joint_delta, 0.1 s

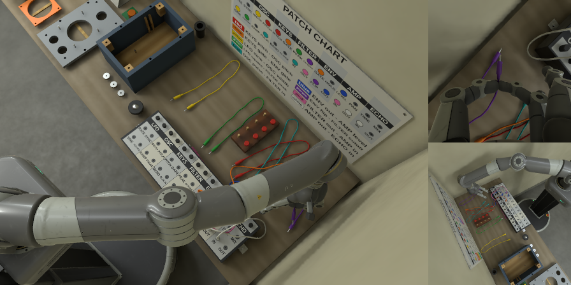R joints 53 85 54 39 145 -103 68, 593 -482 53, -26 -8 -96, -56 83 8, 0, tips 0 -14 158, 30 95 176, 0 6 162, -30 96 176. Torso joints 876. Base. Camera 311 -425 1184, 23 22 -95, 66 -75 -2

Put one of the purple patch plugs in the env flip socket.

R509494499518498505504500t500506497i500500500m500489494r500499500 B500500500
